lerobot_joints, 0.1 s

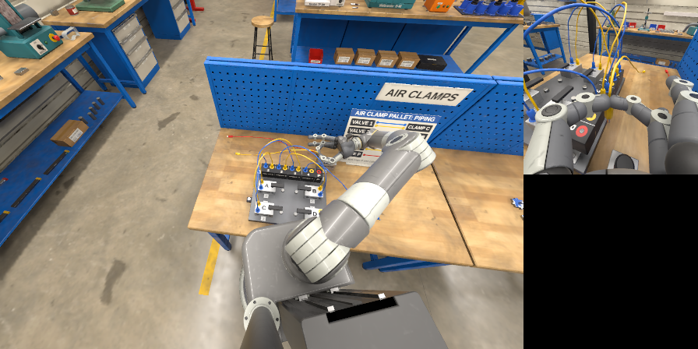R joints 63 79 26 62 -23 128 -96, 506 -239 157, 0 98 -21, 100 0 1, 0, tips 0 -12 159, 30 95 177, 0 6 162, -30 94 176. Torso joints 876. Base. Camera 7 143 890, 51 -10 -85, -19 -98 0
{"j1.pos": 62.9, "j2.pos": 78.7, "j3.pos": 26.4, "j4.pos": 62.5, "j5.pos": -22.7, "j6.pos": 128.2, "j7.pos": -96.3, "grip.pos": 0, "thumb_x.pos": 0.0, "thumb_y.pos": -11.8, "thumb_z.pos": 158.7, "index_x.pos": 30.3, "index_y.pos": 94.7, "index_z.pos": 176.6, "middle_x.pos": 0.0, "middle_y.pos": 6.4, "middle_z.pos": 161.6, "ring_x.pos": -30.3, "ring_y.pos": 94.3, "ring_z.pos": 176.4, "t1.pos": 875.9, "forward.pos": 0.0, "left.pos": 0.0, "turn_left.pos": 0.0}

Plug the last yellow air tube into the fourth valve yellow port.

{"j1.pos": 64.4, "j2.pos": 81.9, "j3.pos": 28.3, "j4.pos": 63.7, "j5.pos": -26.4, "j6.pos": 133.2, "j7.pos": -100.9, "grip.pos": 0, "thumb_x.pos": 0.0, "thumb_y.pos": 13.6, "thumb_z.pos": 138.8, "index_x.pos": 30.3, "index_y.pos": 94.2, "index_z.pos": 176.7, "middle_x.pos": 0.0, "middle_y.pos": -32.8, "middle_z.pos": 124.7, "ring_x.pos": -30.3, "ring_y.pos": 93.8, "ring_z.pos": 176.2, "t1.pos": 876.1, "forward.pos": 0.0, "left.pos": 0.0, "turn_left.pos": 0.0}
